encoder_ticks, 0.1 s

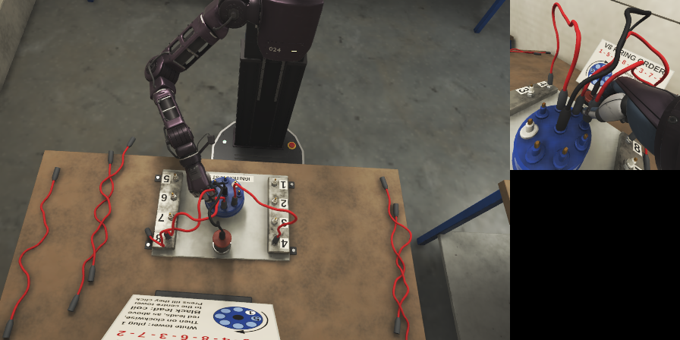R joints 20 48 -24 101 60 -42 15, 537 -199 982, 20 41 -89, 94 17 28, 5, tips 21 35 105, 17 55 107, 2 50 107, -8 34 55, -18 33 50. Torso joints 771. Base. Camera 983 -153 2069, -44 7 -90, -2 100 8
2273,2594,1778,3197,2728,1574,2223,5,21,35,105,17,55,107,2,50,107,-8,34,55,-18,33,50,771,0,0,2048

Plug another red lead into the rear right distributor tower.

2266,2591,1775,3189,2730,1586,2213,0,16,57,95,17,42,104,4,39,102,-8,34,55,-18,33,49,771,0,0,2048
